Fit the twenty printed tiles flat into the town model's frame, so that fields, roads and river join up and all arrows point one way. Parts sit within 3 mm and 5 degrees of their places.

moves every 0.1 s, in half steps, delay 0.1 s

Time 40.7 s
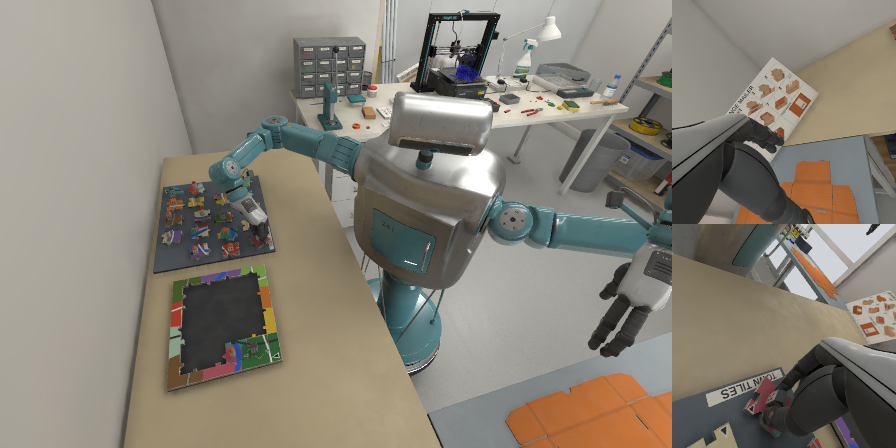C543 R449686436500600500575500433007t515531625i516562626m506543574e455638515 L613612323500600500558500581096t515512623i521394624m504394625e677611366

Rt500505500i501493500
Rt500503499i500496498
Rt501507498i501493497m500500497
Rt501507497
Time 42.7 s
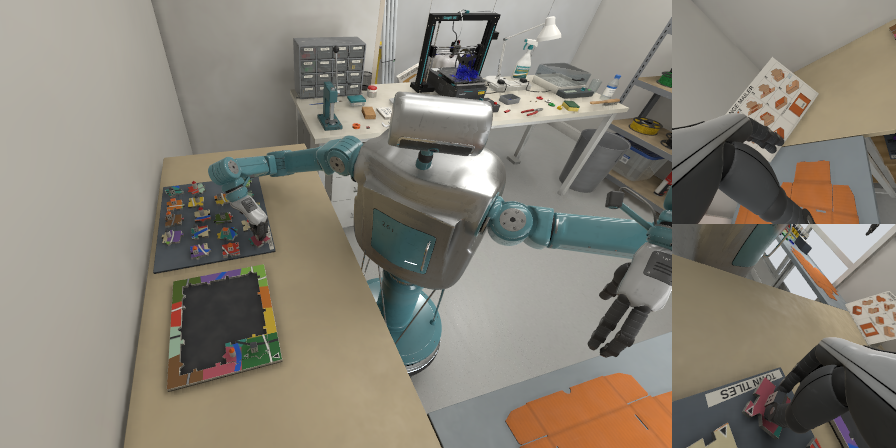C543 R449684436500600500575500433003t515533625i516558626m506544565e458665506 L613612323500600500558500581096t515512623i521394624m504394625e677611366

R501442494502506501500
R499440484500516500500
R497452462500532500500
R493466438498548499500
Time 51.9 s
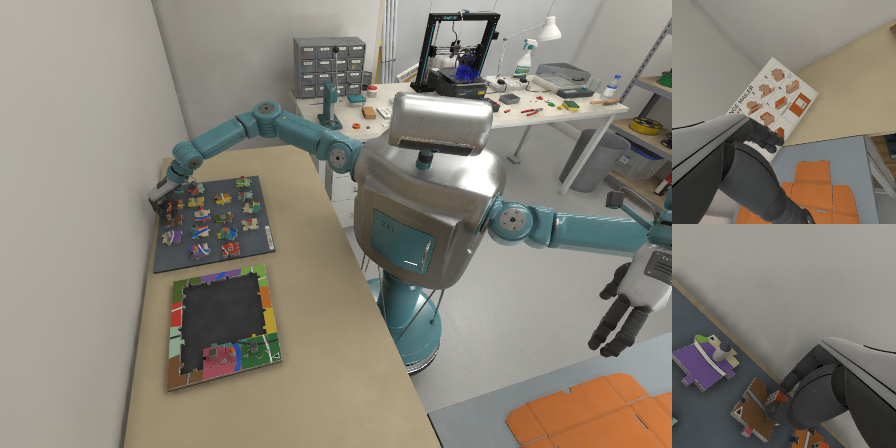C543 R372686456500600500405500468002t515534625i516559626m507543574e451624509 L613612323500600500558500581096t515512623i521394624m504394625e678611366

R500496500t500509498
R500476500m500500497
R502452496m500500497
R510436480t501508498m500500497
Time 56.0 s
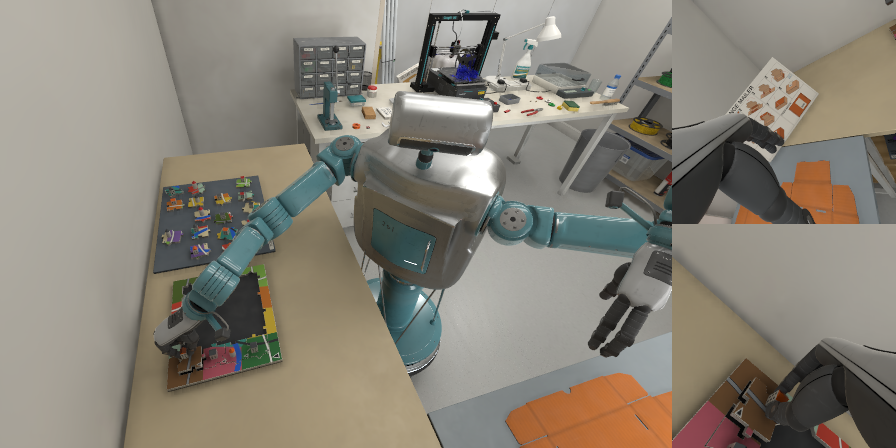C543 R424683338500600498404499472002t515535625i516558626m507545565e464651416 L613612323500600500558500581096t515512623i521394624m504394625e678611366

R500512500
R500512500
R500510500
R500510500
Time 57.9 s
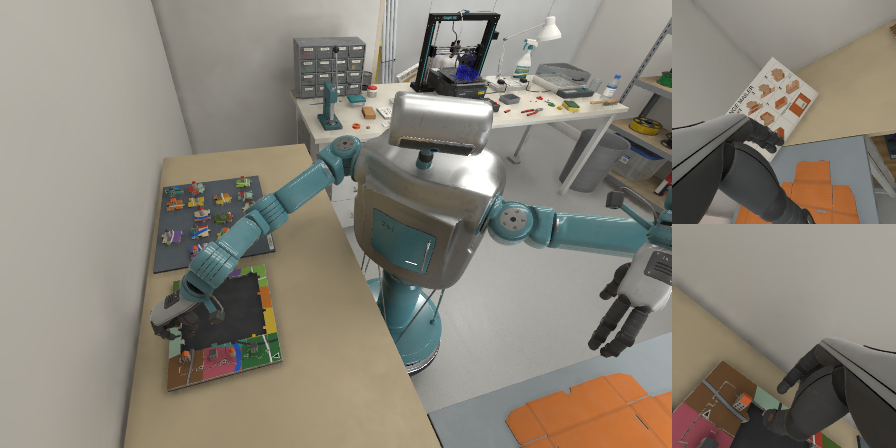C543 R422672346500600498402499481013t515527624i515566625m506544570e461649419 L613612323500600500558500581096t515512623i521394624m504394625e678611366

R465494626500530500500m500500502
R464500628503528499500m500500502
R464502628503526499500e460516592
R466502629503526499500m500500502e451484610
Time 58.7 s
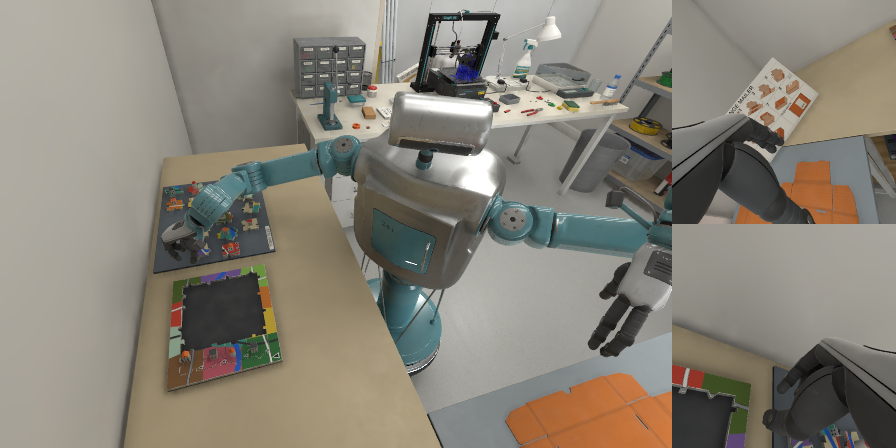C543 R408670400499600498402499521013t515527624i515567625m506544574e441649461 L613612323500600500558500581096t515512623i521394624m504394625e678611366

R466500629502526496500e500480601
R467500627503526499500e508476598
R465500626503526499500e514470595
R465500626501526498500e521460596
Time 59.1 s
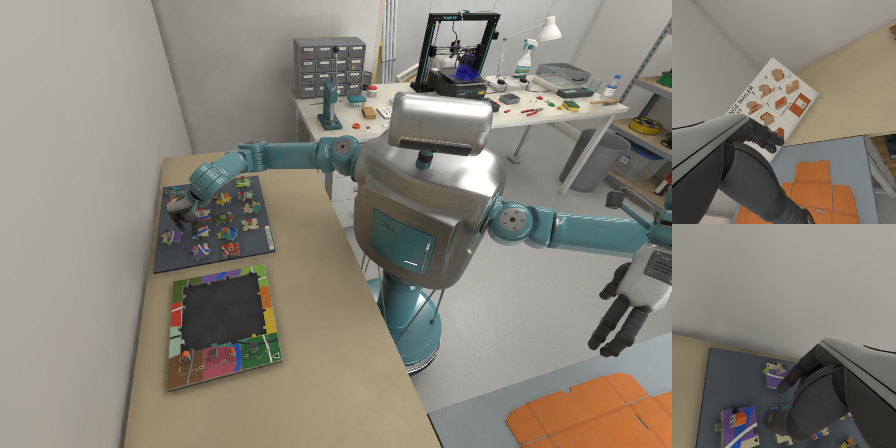C543 R401671427499600500408499539013t515527624i515567625m506544574e441644483 L613612323500600500558500581096t515512623i521394624m504394625e677611366

R465500626500526500500e527452592
R466500624500526500500
R466498624500526500500
R466500620502526501500
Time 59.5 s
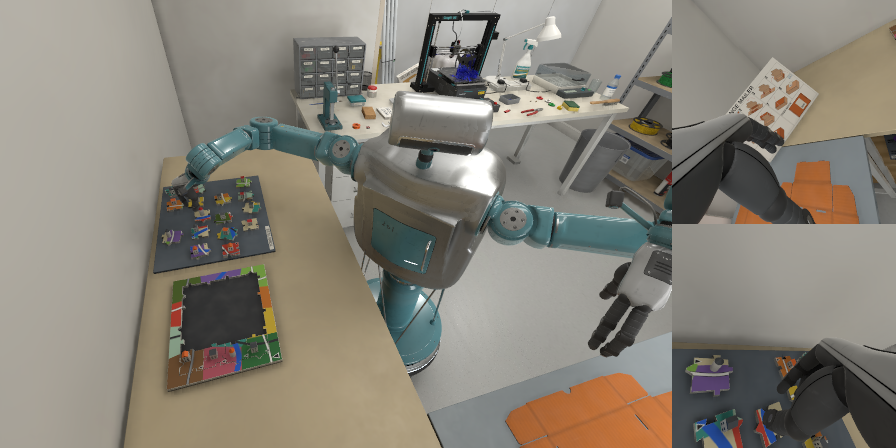C543 R393671454500600499417500556013t515527624i515567625m506544574e447634503 L613612323500600500558500581096t515512623i521394624m504394625e678611366

R471504606503522499500e531454545
R477508589501518498500e526470533
R483510565500514500500e517478520
R488512546500510500500e512484513
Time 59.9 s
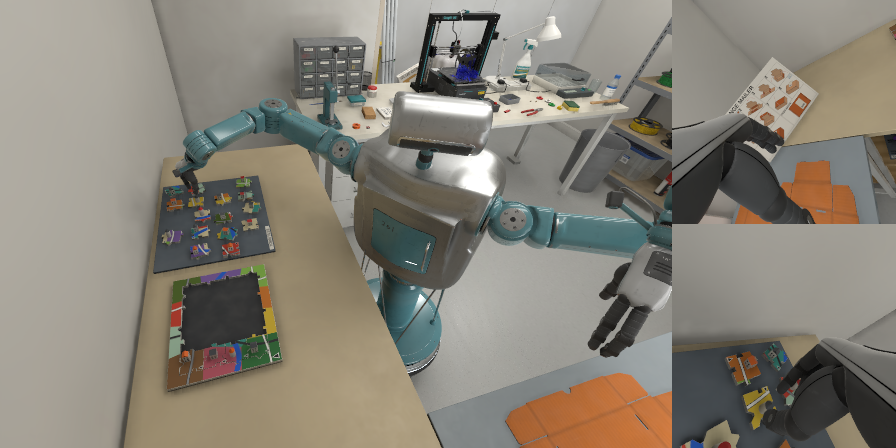C543 R388672475500600500427500568013t515527624i515567625m506544574e454623514 L613612323500600500558500581096t515512623i521394624m504394625e678611366

R494510521
hold
R500500500
hold
R500504500
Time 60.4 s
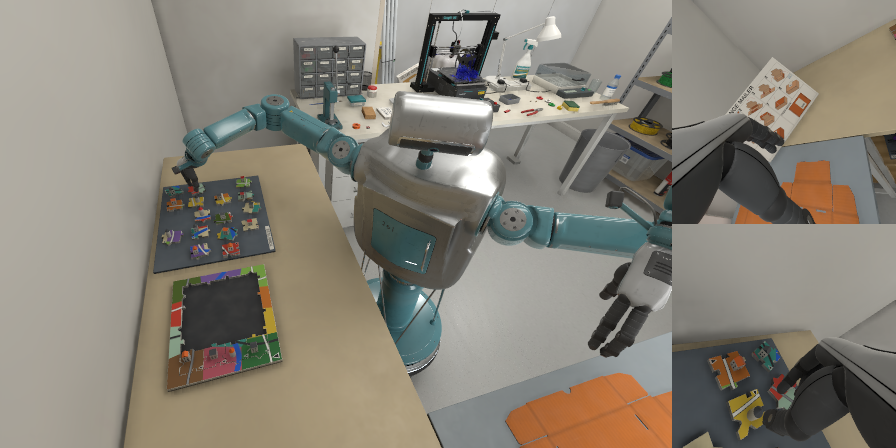C543 R387673480500600500429500570013t515527624i515567625m506544574e455621515 L613612323500600500558500581096t515512623i521394624m504394625e678611366

R502524501500502500500
R504546502
R502550501
R502542501
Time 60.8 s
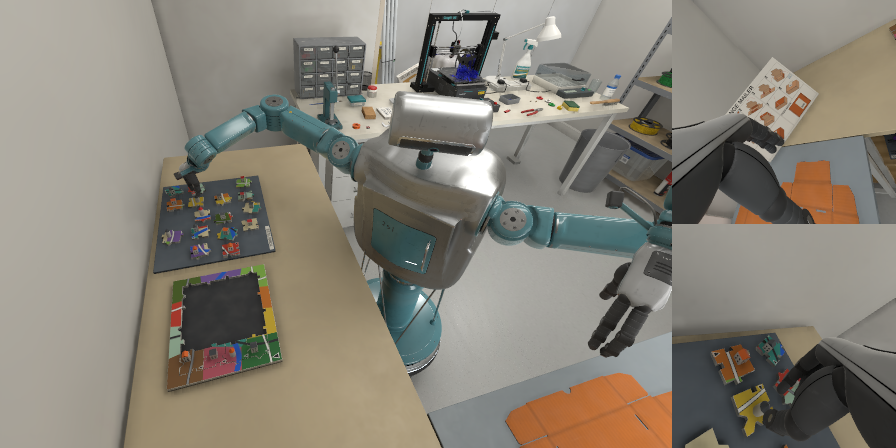C543 R387681480500600500429500571013t515527624i515567625m506544574e455621515 L613612323500600500558500581096t515512623i521394624m504394625e678611366

R500532500
R500522500
R500512500
hold
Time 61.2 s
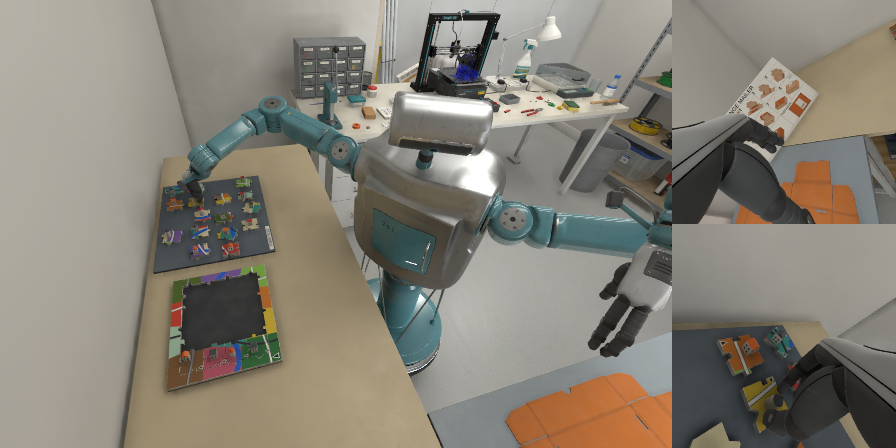C543 R387686480500600500429500571013t515527624i515567625m506544574e455622514 L613612323500600500558500581096t515512623i521394624m504394625e678611366

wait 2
Rt500504500i500496500
hold
Rt500504500i500495500
Rt500503500i500495500
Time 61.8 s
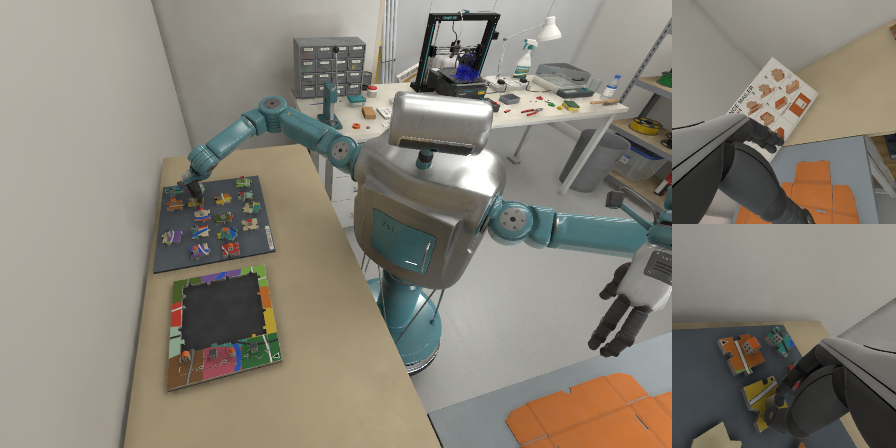C543 R387686480500600500429500571008t515530624i515563625m506544574e455622514 L613612323500600500558500581096t515512623i521394624m504394625e678611366

Rt500503500i500495500
Rt500503500i500495500
Rt501500500i500498500
Rt501504499i501495498m500499498
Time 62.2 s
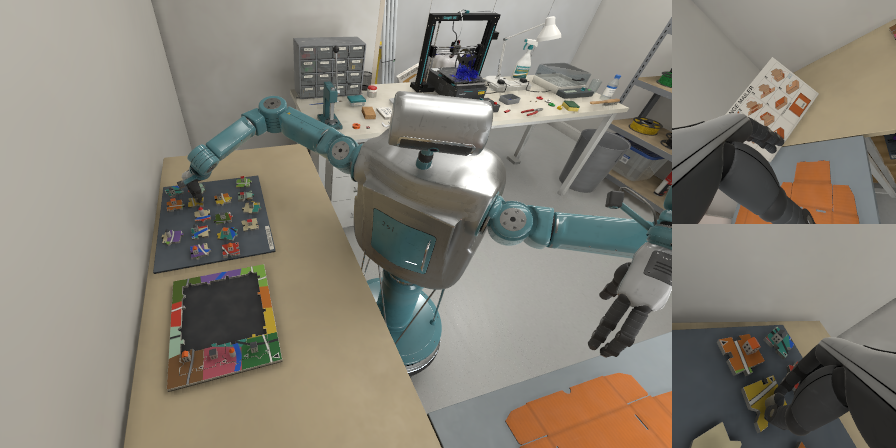C543 R387686480500600500429500571005t515532624i516559626m506544574e455622514 L613612323500600500558500581096t515512623i521394624m504394625e678611366

R500488500t501505499m500500497
R500462500t500508498i501494498m500500497
R503442495500496500500m500500497
R505438487500486500500m500500497
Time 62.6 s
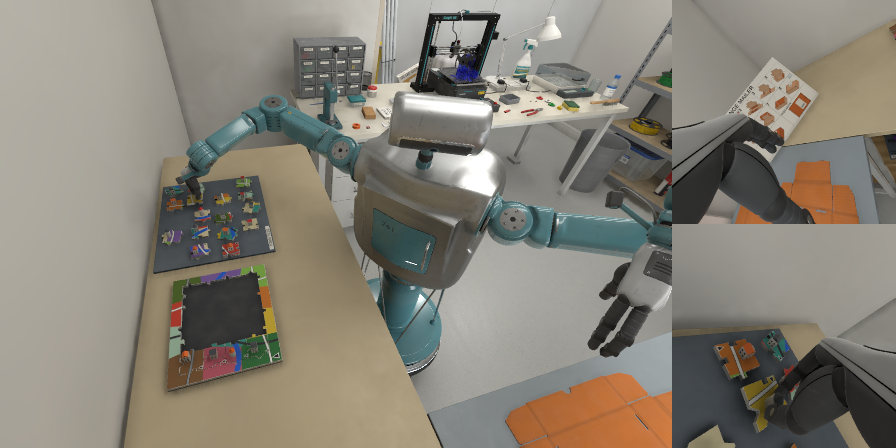C543 R387680480500600500429500571004t515533624i516558625m506544571e455622515 L613612323500600500558500581096t515512623i521394624m504394625e678611366

R509448469502472501500i501493498m500500497
R517464446500454500500m500500497
R522480426500442500500m500500497
R525490416500436500500m500500497
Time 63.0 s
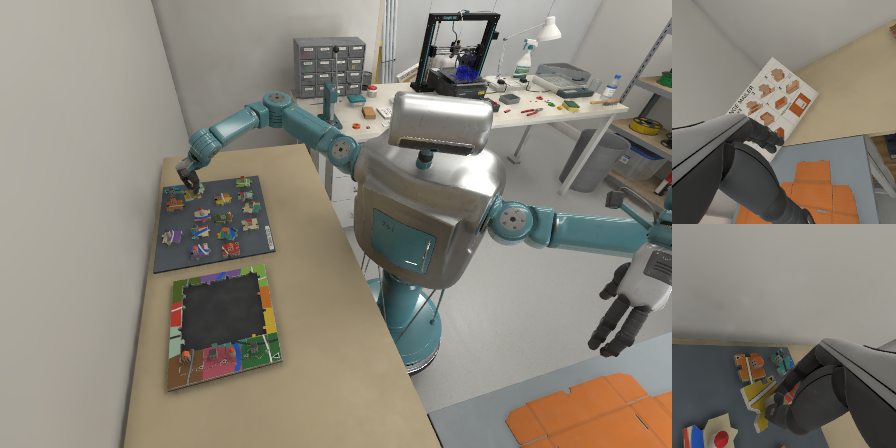C543 R390671471500600500414500550003t515533624i516558625m506544568e457619516 L613612323500600500558500581096t515512623i521394624m504394625e678611366

R529496407500432500500
R534498398498430499500
R536500395498432499500
R538500394498432499500
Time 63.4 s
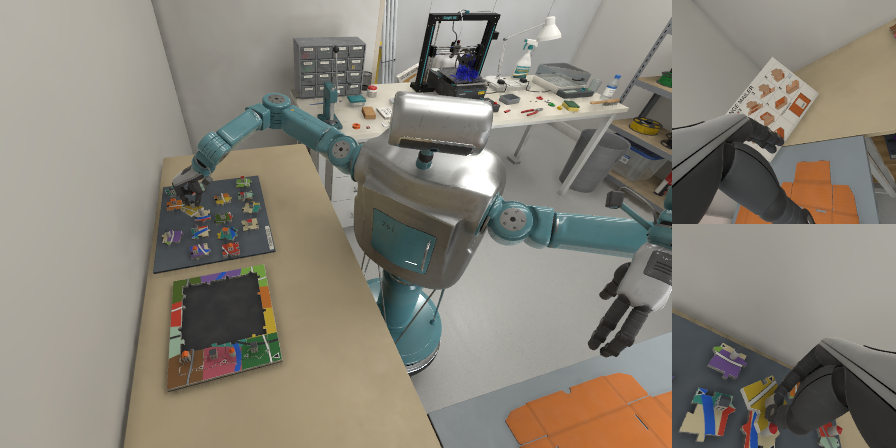C543 R396670451500600500400500502003t515533624i516558625m507544565e456620516 L613612323500600500558500581096t515512623i521394624m504394625e678611366

R542500396500432500500
R544500397497430501500
R545500397497430501500
R551500400500432500500
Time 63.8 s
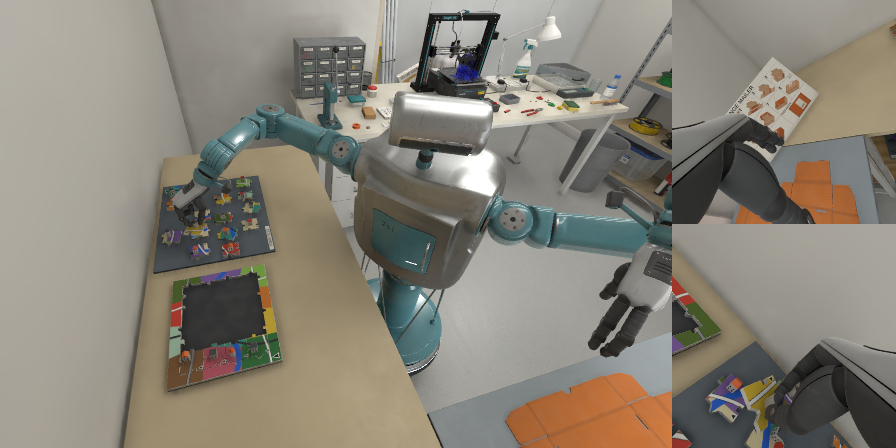C543 R405670428500600500412500453003t515533624i516558625m507544565e451626510 L613612323500600500558500581096t515512623i521394624m504394625e678611366

R554500402500432500500
R556502403498432499500
R560500405498432499500e475542434
R562500408500432500500
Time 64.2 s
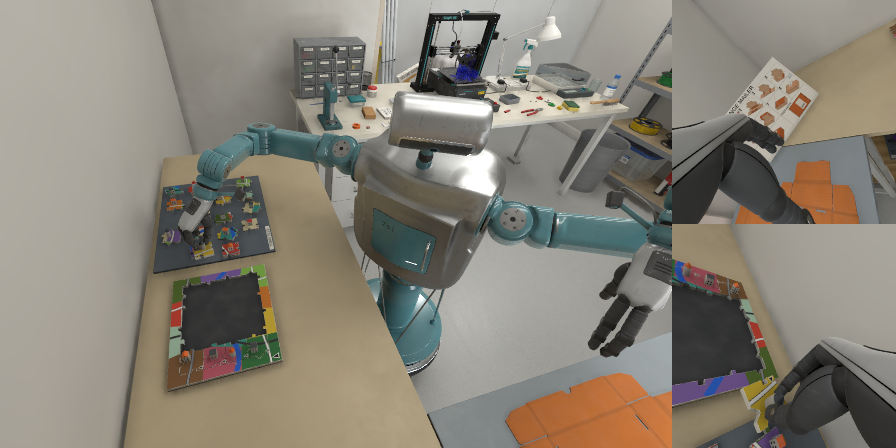C543 R417670407500600499446499416003t515533624i516558625m507544565e445637499 L613612323500600500558500581096t515512623i521394624m504394625e678611366

R566500410500430500500
R568502411500430500500
R571500413500432500500
R572500416498432499500
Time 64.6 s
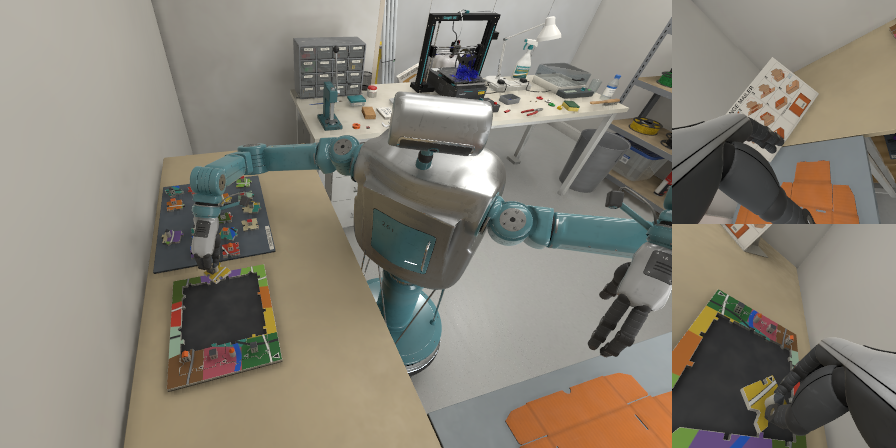C543 R433670385501600500500500400003t515533624i516558625m507544565e441646476 L613612323500600500558500581096t515512623i521394624m504394625e677611366

R574500416498432499500
R576502417500432500500
R576508422500432500500
R570516428499436502500
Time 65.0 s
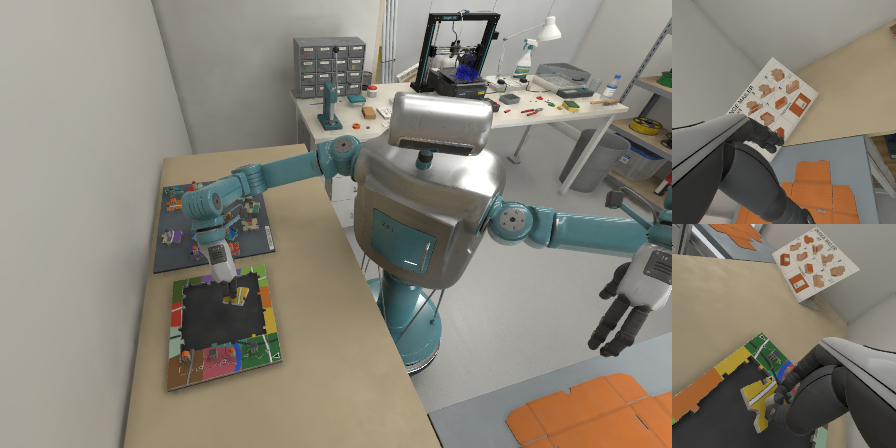C543 R447670370501600500543499410003t515533624i516558625m507544565e442649458 L613612323500600500558500581096t515512623i521394624m504394625e677611366

R555528445499450502500
R533540465498466499500
R515548483498480499500
R505548496500492500500e505514498
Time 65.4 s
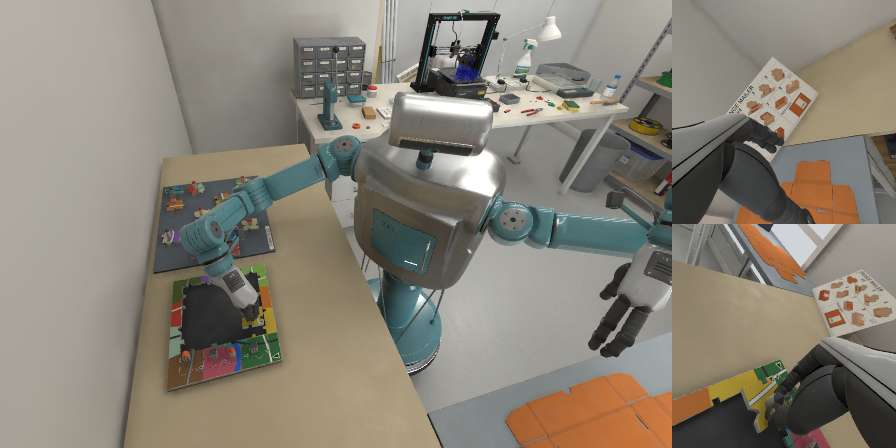C543 R457677359502600500571499429003t515533624i516558625m507544565e447651441 L614612323500600500558500581096t515512623i521394624m504394625e677611366

R500536500
hold
hold
hold
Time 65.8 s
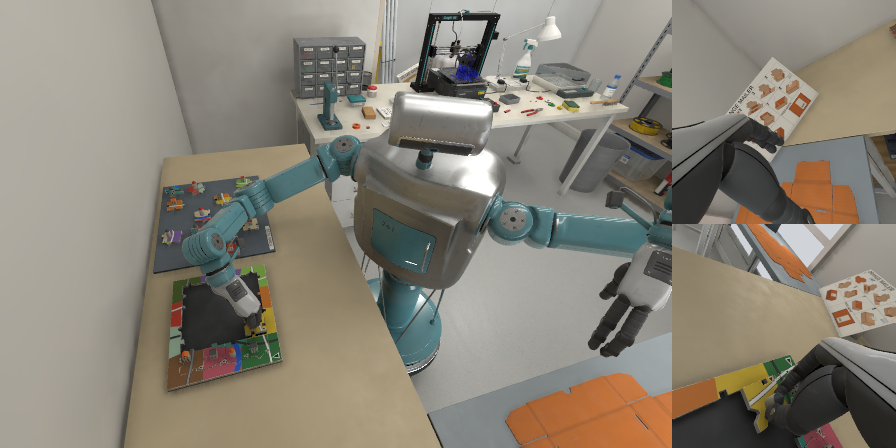C543 R457683359501600500572499430003t515533624i516558625m507544565e448653441 L613612323500600500558500581096t515512623i521394624m504394625e678611366

R500500500
R501502498
R502502496500502500500
R501506498
R500510500
R500512500
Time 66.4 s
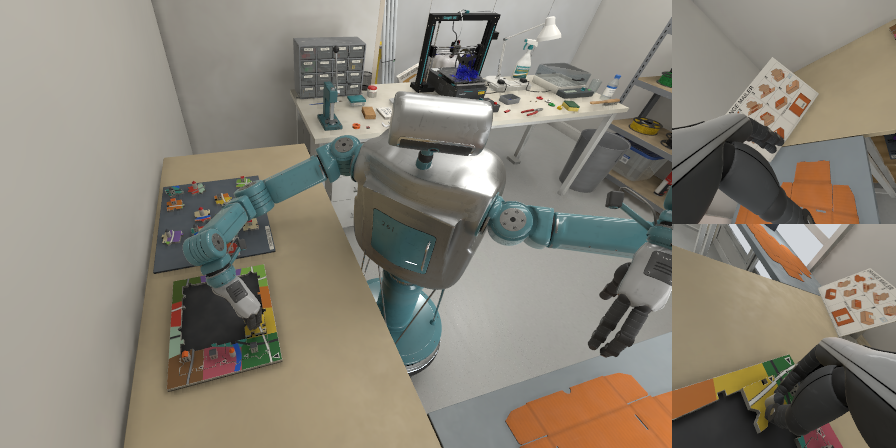C543 R457684359501600500571499430003t515533624i516558625m507544565e448654441 L613612323500600500558500581096t515512623i521394624m504394625e678611366

R500512500
R500510500
R500508500
hold
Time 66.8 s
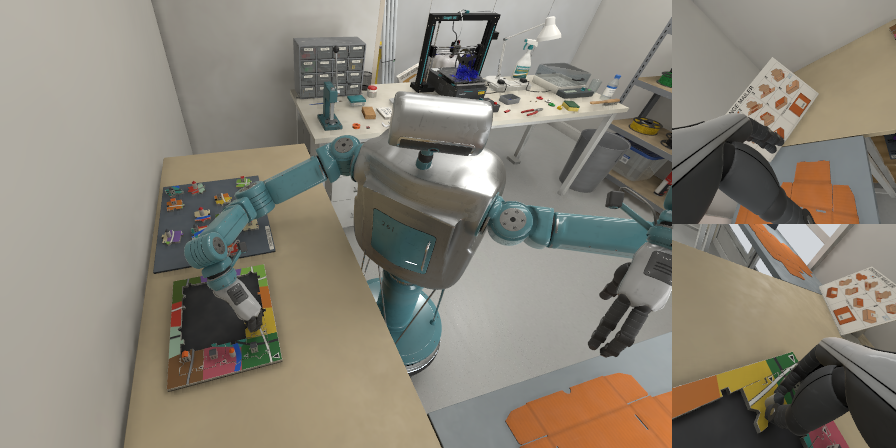C543 R457686359501600500571499430003t515533624i516558625m507544565e448655441 L613612323500600500558500581096t515512623i521394624m504394625e678611366

R500502500502498501500
hold
R500500500500500500500
hold
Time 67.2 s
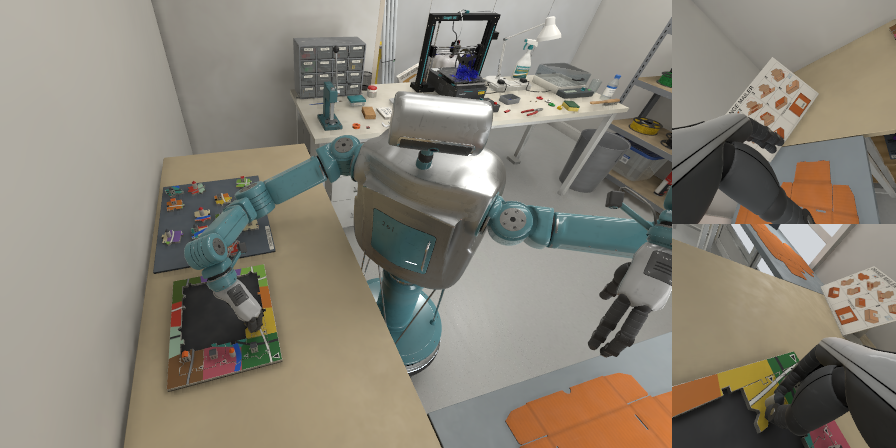C543 R458686359501600501572500430003t515533624i516558625m507544565e448655441 L613612323500600500558500581096t515512623i521394624m504394625e678611366

R500502500t502506498i501494498m500500499
Rt501503499i501498499
R500502500t500499500i500501500m500500501
Rm500500501
Rt499498500i499502500
Rt500498500
R500498500t500496500i500504500
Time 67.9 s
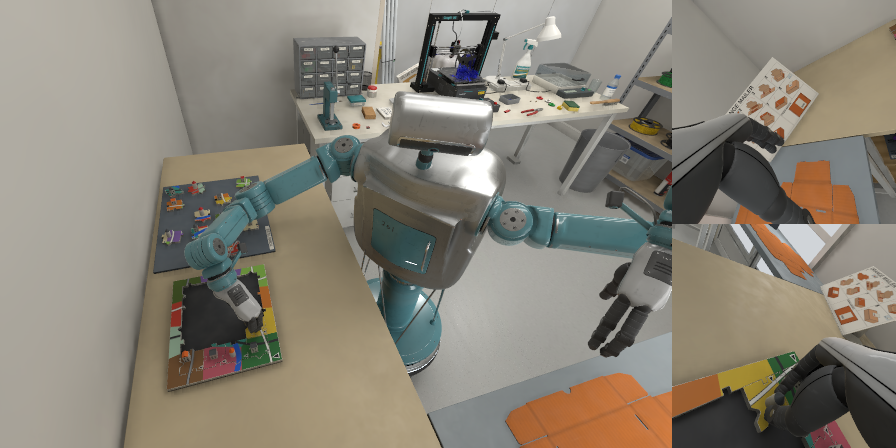C543 R458687359501600500572499430007t515531624i515561625m507544566e448655441 L613612323500600500558500581096t515512623i521394624m504394625e678611366

R500480500i499506500m500500502
R500456500m500501504
R492436516500494500500m500499506
R483428543500486500500i500501500
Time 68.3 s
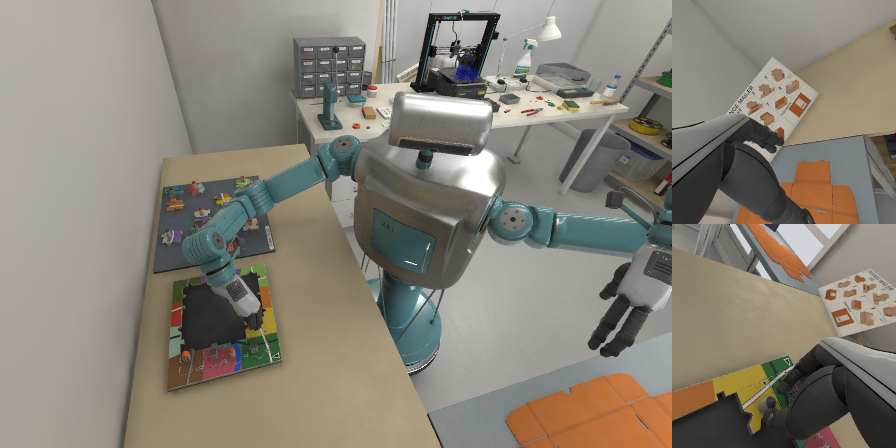C543 R457679360501600500573499431013t515528624i515566625m507544570e447652440 L614612323500600500558500581096t515512623i521394624m504394625e678611366

R466444575500478500500m500499504
R455470603500474500500
R447490617500472500500m499500502
R446498619500472500500e480490584
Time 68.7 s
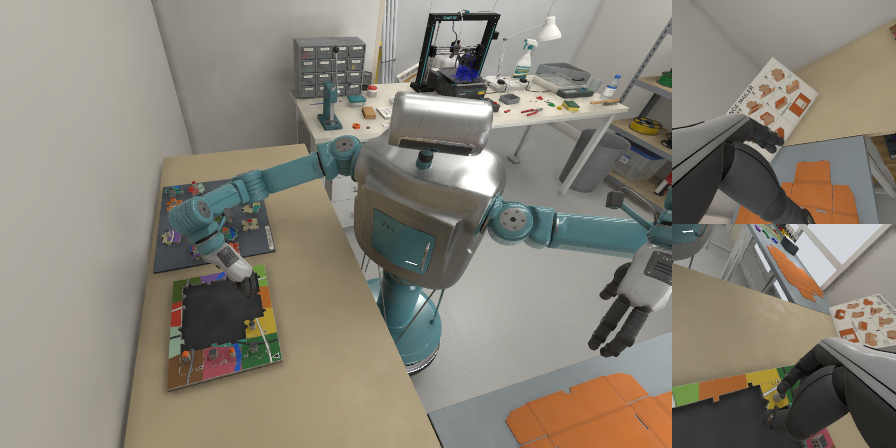C543 R450671376501600500582499443013t515527624i515567625m507543573e444649448 L613612323500600500558500581096t515512623i521394624m504394625e678611366

R448502619502472501500
R447502621502472501500
R447502621503472499500e494482578
R447502621503472499500e496470579
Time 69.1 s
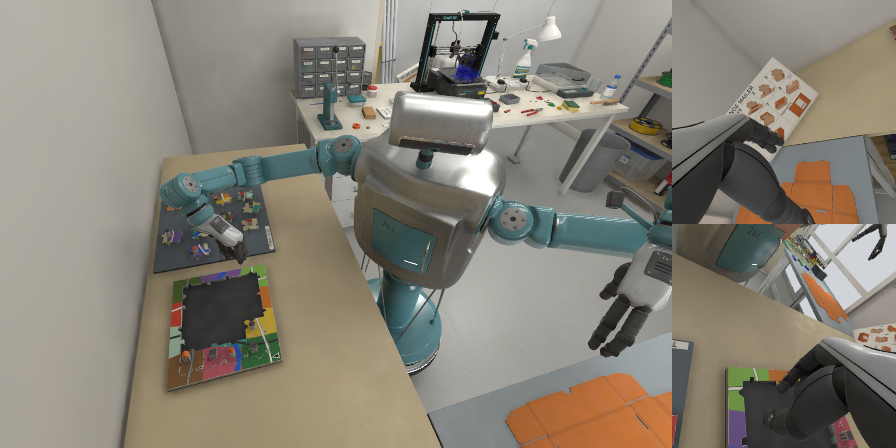C543 R439670402500600499592500461013t515527624i515567625m506543574e441647466 L613612323500600500558500581096t515512623i521394624m504394625e678611366

R445502620502472501500e499464576
R447502617502474501500e504468567
R453502606500476500500e506474555
R460506592500480500500e506468546
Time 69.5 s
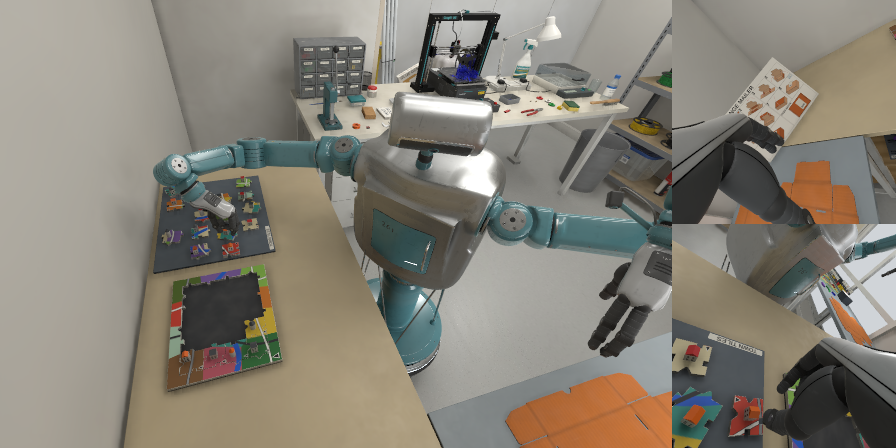C543 R426671430500600499598500482013t515527624i515567625m506543574e441639485 L613612323500600500558500581096t515512623i521394624m504394625e677611366

R470510568502484501500e507468535
R480514548502488501500e504478522
R489512526e502492510
R495506511e499498502
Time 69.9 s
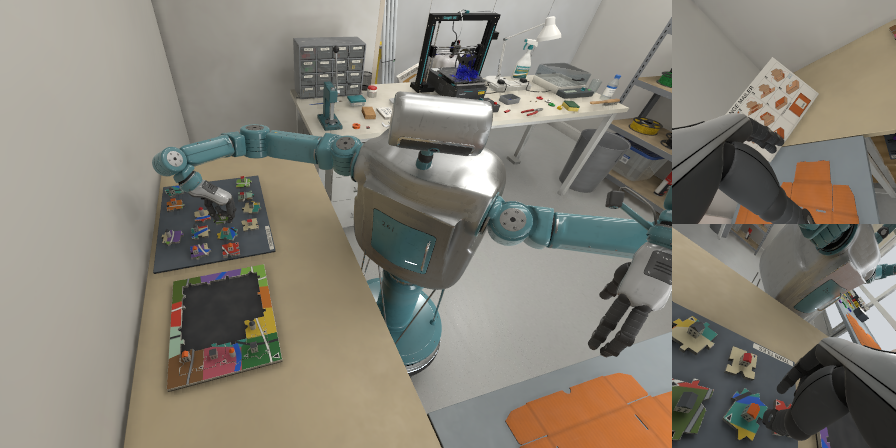C543 R422673441500600499600500491013t515527624i515567625m506543574e442634491 L613612323500600500558500581096t515512623i521394624m504394625e677611366

Re498496499
hold
hold
R500524500
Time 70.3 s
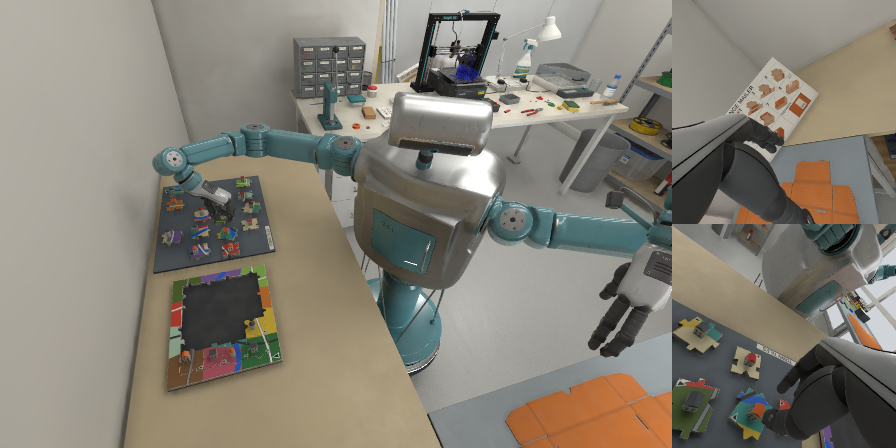C543 R422673441500600500600500491013t515527624i515567625m506543574e442634491 L613612323500600500558500581096t515512623i521394624m504394625e677611366

R500546500
R498550499
R498540499
R500530500
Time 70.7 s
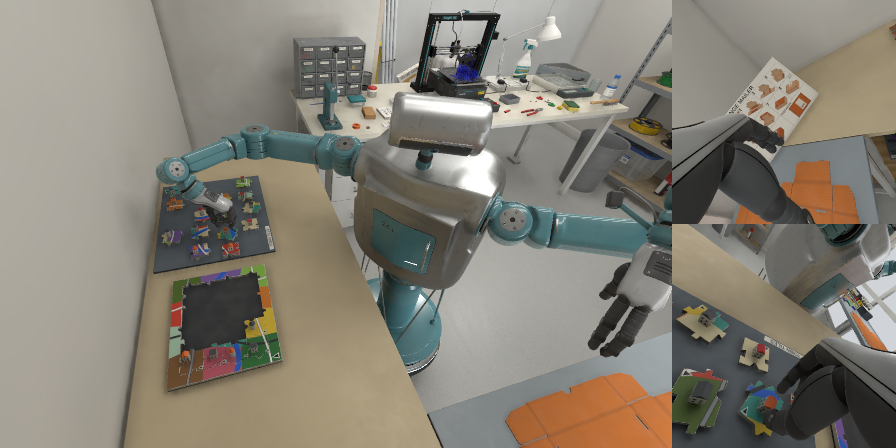C543 R421682441500600500600500490013t515527624i515567625m506543574e442635492 L613612323500600500558500581096t515512623i521394624m504394625e677611366

R500520500
R500510500
hold
hold
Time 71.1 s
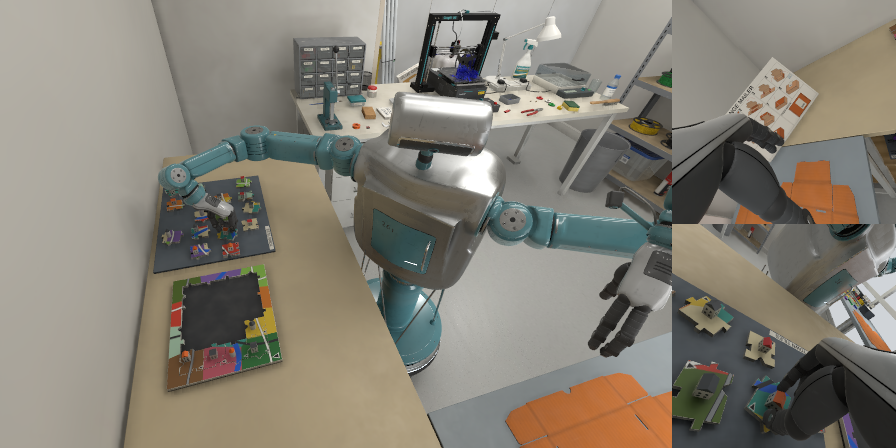C543 R421685441500600500600500490013t515527624i515567625m506543574e442637492 L613612323500600500558500581096t515512623i521394624m504394625e677611366

Rt500502500i500497500
Rt500504500i500495500
Rt500504500i500495500
Rt500504500i500494500
Rt500503500i500494500
Rt500504500i501494500
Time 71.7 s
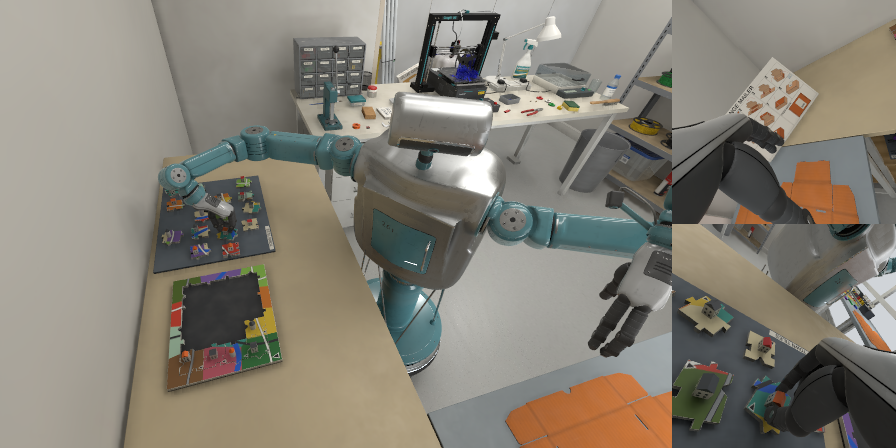C543 R421685441500600500600500490006t515532624i515561626m506543574e442637492 L613612323500600500558500581096t515512623i521394624m504394625e677611366

Rt500501500i500497499
Rt501505498i501494497m500500498
R500498500t501507498m501500497
R500476500t501508498i501493498
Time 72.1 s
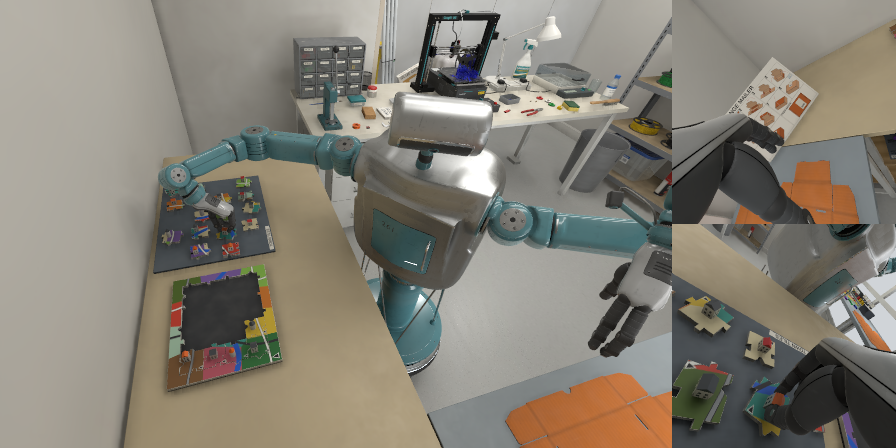C543 R421685441500600500600500490004t515532624i516558625m506543574e442637492 L613612323500600500558500581096t515512623i521394624m504394625e677611366

R502450496m500500497
R510434476500504500500m500500497
R516432450500510500500m500500497
R524452422501526498500
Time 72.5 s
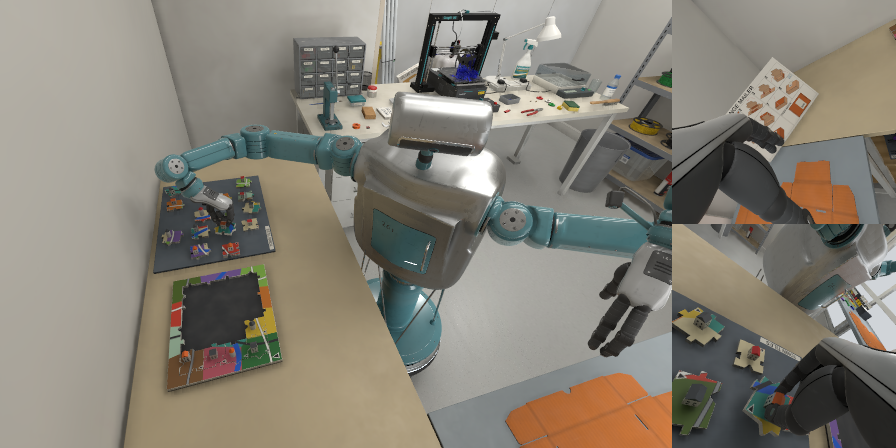C543 R422676439500600500599500489003t515533624i516558626m506543570e442635491 L613612323500600500558500581096t515512623i521394624m504394625e677611366

R529476403501542498500m500500497
R534492394500556500500
R535498392498564499500e496498482
R533500400498568499500m500501498
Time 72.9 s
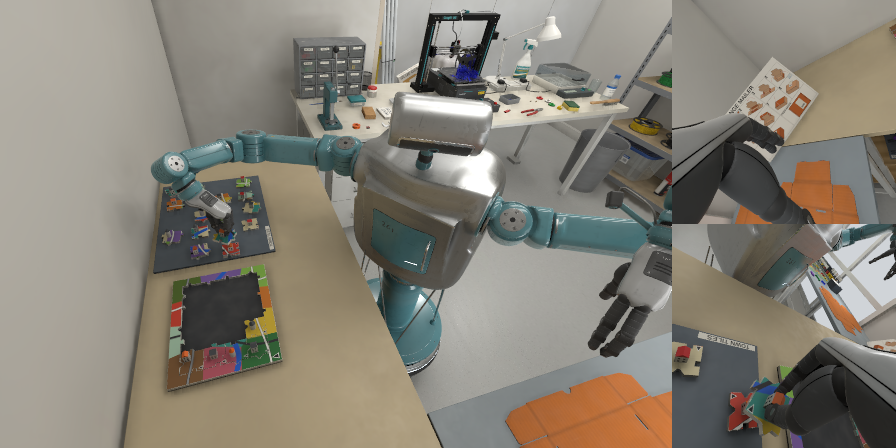C543 R428669420500600501593501462003t515533624i516558626m507544566e440635483 L613612323500600500558500581096t515512623i521394624m504394625e677611366

R527500411498568499500
R525502421497568501500
R523502424497568501500
R522502430497568501500
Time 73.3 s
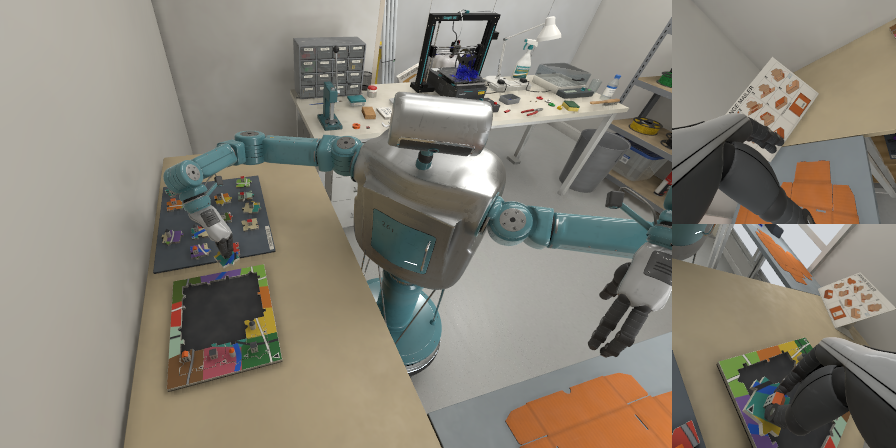C543 R434669401500600501563501423004t515533624i516558626m507545565e440635482 L613612323500600500558500581096t515512623i521394624m504394625e677611366

R520500434497568501500
R521500437497568501500
R520500438498568499500e497492476
R518500442498568499500
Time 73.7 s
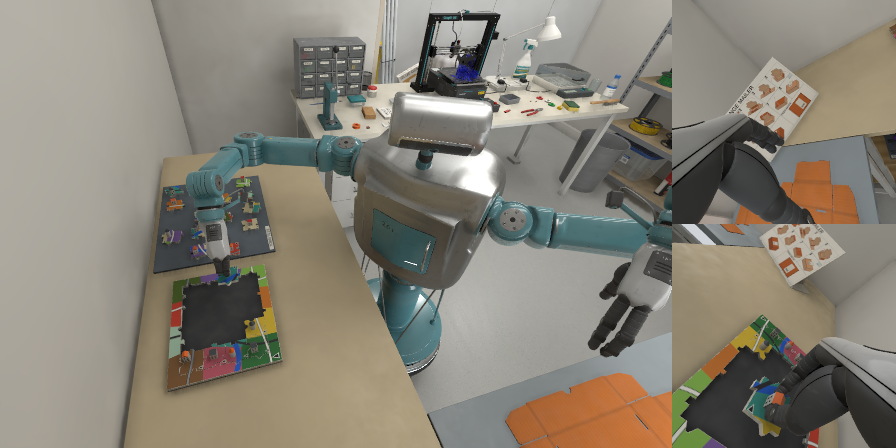C543 R439669386500600501518501402004t515533624i516558626m507545565e439635479 L613612323500600500558500581096t515512623i521394624m504394625e677611366

R517500446497570501500
R518502446497570501500
R516500447498568499500
R515502449500568500500
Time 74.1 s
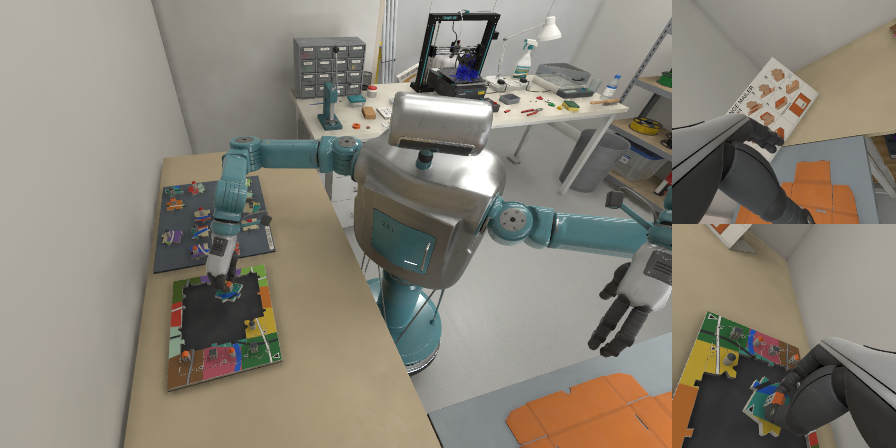C543 R442670374499600500468500405004t515533624i516558626m507545565e439634468 L613612323500600500558500581096t515512623i521394624m504394625e677611366

R516506452499568502500
R516508452499568502500e519496409
R514512455500568500500e526494405
R513514462500564500500
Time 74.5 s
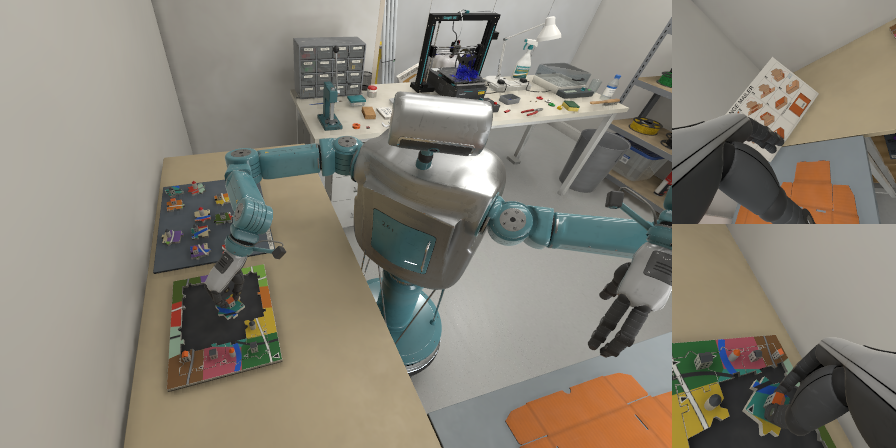C543 R445671363499600500427499432004t515533624i516558626m507545565e441634450 L613612323500600500558500581096t515512623i521394624m504394625e677611366

R512520468499558502500
R506528479499542502500
R503536490500526500500
R501540498500512500500
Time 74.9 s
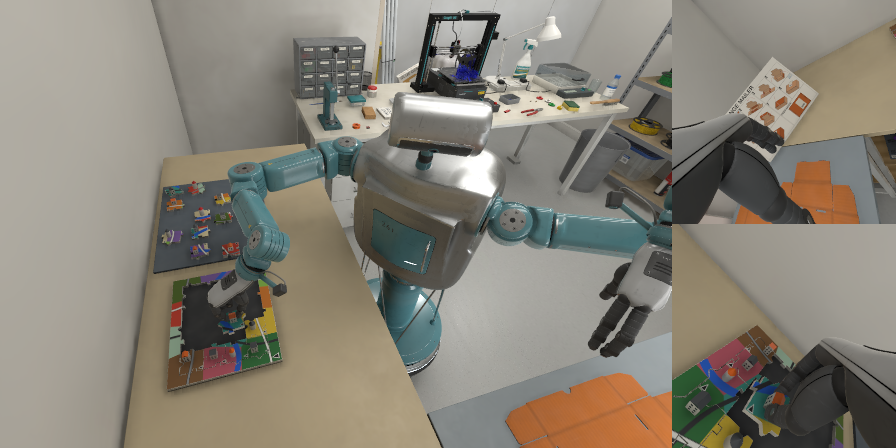C543 R448675357499600500406499467004t515533624i516558626m507545565e447635434 L614612323500600500558500581096t515512623i521394624m504394625e677611366

R500540500
R500526500
R500510500500500500500
hold
